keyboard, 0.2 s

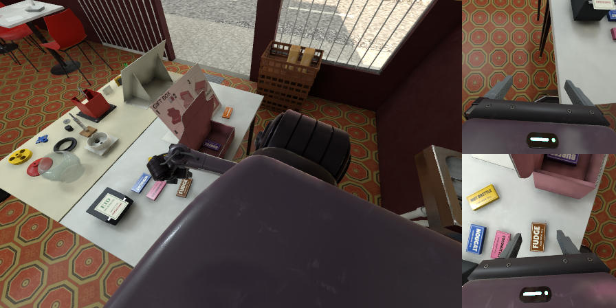R -219 673 341, 3 93 37, 100 -1 -6, 73. L -326 684 -110, -48 82 32, 51 -3 86, 110. Base. Head -60 56. Camera 793, 0 83 56, 100 0 0

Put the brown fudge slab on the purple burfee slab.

R> a8 f2 s14 k1 e7
